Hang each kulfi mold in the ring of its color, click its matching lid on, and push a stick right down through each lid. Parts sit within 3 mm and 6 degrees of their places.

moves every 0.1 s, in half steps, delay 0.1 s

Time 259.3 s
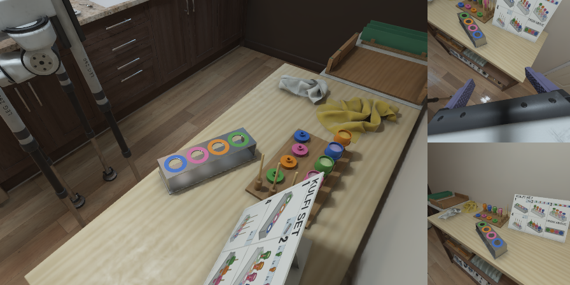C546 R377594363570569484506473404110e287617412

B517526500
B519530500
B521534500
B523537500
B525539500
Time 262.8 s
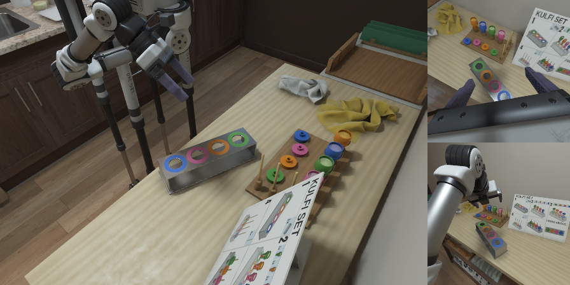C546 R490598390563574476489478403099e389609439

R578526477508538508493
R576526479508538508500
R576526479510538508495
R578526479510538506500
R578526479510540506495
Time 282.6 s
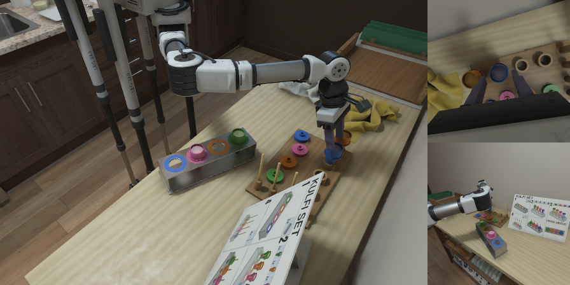C546 R589648391524595479435500424055e485593401

R506526492
R504514496
hold
hold
R500500502500500500460
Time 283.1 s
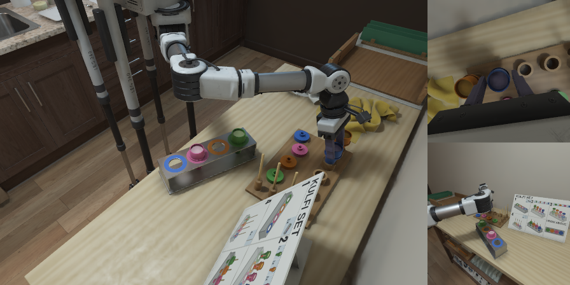C546 R590653390524595479435500424055e486595401

R500500500500500500460
R500500500500500500460
hold
hold
R500500500500500500460
R500500500500500500490
R500500500500500500490
R500500500500500500490
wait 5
R500474500
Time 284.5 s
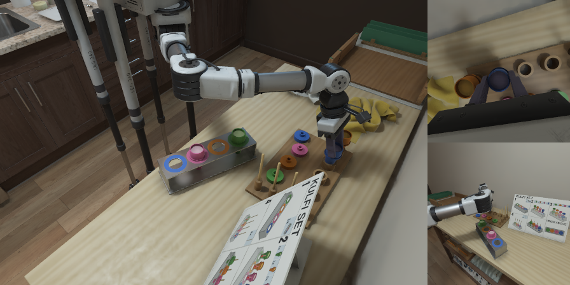C546 R590653390524595479435500424043e486595401

R498448500
R488424500
R472420500500504500500
R440426499500508500500
R410440495500514500500
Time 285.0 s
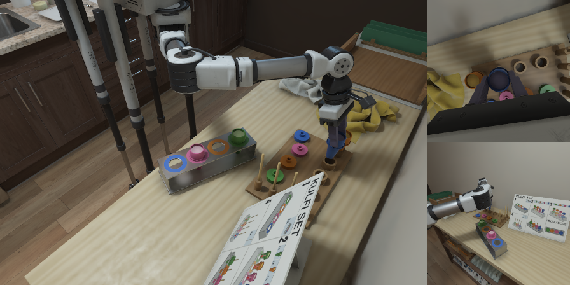C546 R587637390524595478433500426043e480586401

R390456492500516500500
R384470494500518500500
R382480494500518502500
R380486494500518502500
R380490494500518502500
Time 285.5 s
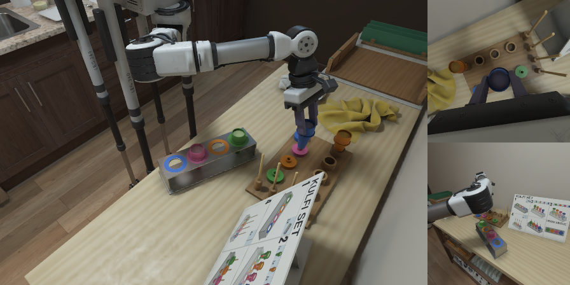C546 R558628388521594474423500436043e453580402

R380492492500518502500
R380496494502518502500e394506528
R378496494502518500500
R378498494500520500500
R378498492500520502500
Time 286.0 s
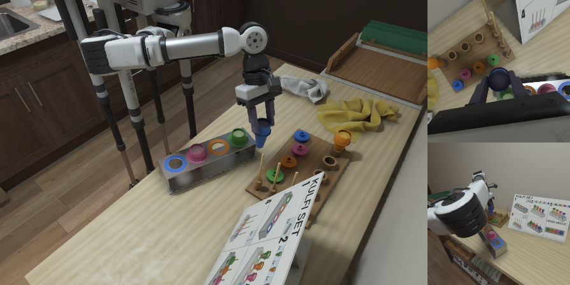C546 R527626387517594472414500449043e425580411

R380498494500518502500
R378498494502518500500
R378498494502518500500
R380500494500518502500
R380502494500518502500
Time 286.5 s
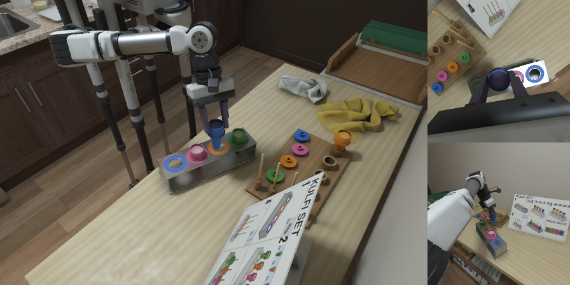C546 R496625386512594470407501464043e401584428

R384504494500518502500
R402510495500516500500
R430514497500512500500
R462512499
hold
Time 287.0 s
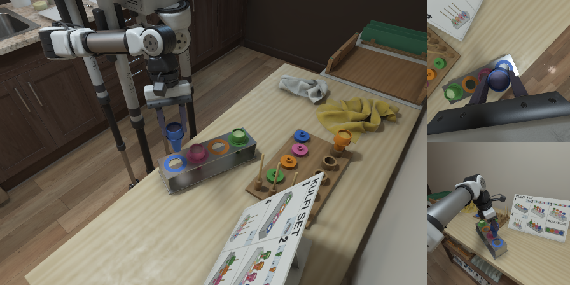C546 R471627385508594468403500477043e388589444

hold
hold
R502522488
R504548478
R504572480
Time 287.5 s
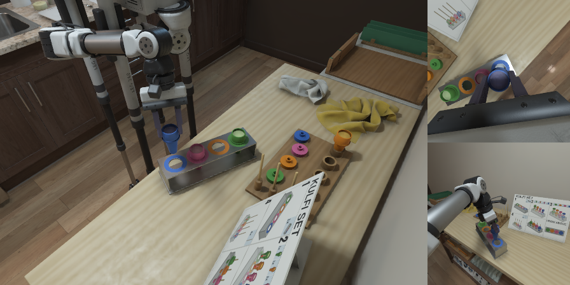C546 R471631383508595468403500477043e388591443

R502582488
R502578496
R500564500
R500546500
R500532500
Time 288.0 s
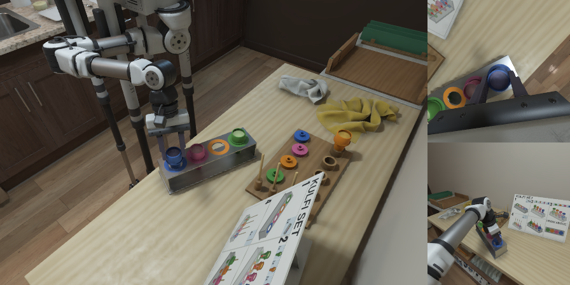C546 R472649381508595468403500477043e387600442

R500516502
hold
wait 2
R500502500500500500510
R500502500500500500509
hold
